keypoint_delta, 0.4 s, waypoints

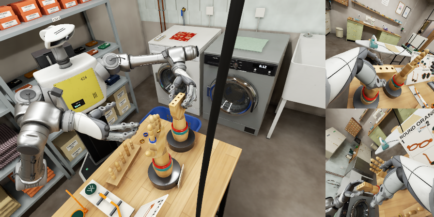R -179 403 461, 64 28 71, 64 32 -70, 104, tips 9 -10 133, 25 112 135, 7 113 135, -11 113 131. L 4 488 604, -45 57 -69, -83 1 55, 40, tips 14 -22 134, 25 -79 136, 7 -79 136, -11 -79 132. Base. Camera 728, -8 65 76, 99 12 0

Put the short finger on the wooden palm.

R500500500500500500500500500 L499457499498501502497500500t500500500i499500500m500500500r500501500
